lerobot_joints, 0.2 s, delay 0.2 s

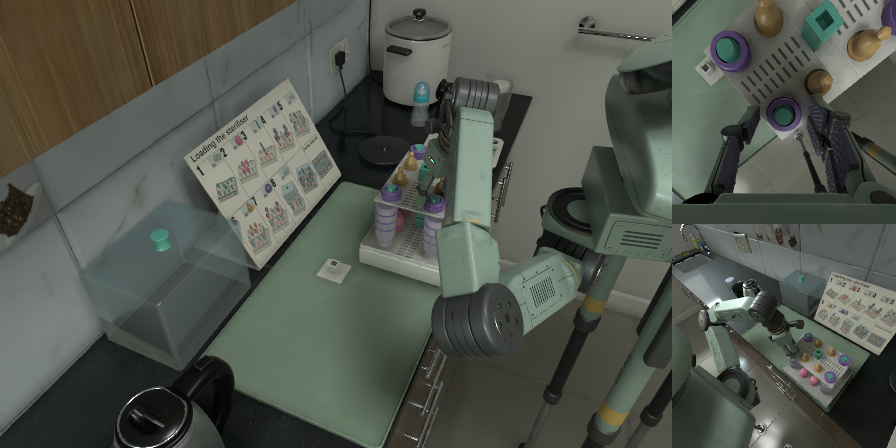R joints -63 104 40 133 51 99 -32, 485 -78 1072, 17 -22 -96, -79 -62 0, 56. Torso joints 616. Base. Camera 461 786 1701, 20 -75 -64, -97 -24 -2
{"j1.pos": -63.3, "j2.pos": 103.8, "j3.pos": 39.5, "j4.pos": 133.3, "j5.pos": 51.2, "j6.pos": 99.0, "j7.pos": -32.1, "grip.pos": 47, "t1.pos": 615.6, "forward.pos": 0.0, "left.pos": 0.0, "turn_left.pos": 0.0}

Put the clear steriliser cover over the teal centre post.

{"j1.pos": -62.8, "j2.pos": 105.5, "j3.pos": 38.0, "j4.pos": 130.6, "j5.pos": 49.6, "j6.pos": 100.3, "j7.pos": -31.7, "grip.pos": 47, "t1.pos": 615.7, "forward.pos": 0.0, "left.pos": 0.2, "turn_left.pos": 0.0}
